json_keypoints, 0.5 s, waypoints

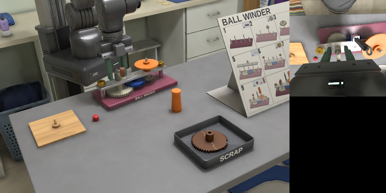R 451 -207 86, 0 0 -100, 31 95 0, 42. Camera 1176 -895 543, -58 65 -48, 77 63 -7
{"arm": {"points": [450.9, -207.1, 205.5, 441.1, -236.3, 85.6, 460.2, -177.7, 85.5]}}

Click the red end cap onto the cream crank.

{"arm": {"points": [460.7, -241.1, 260.5, 451.0, -270.5, 140.5, 470.1, -211.8, 140.5]}}
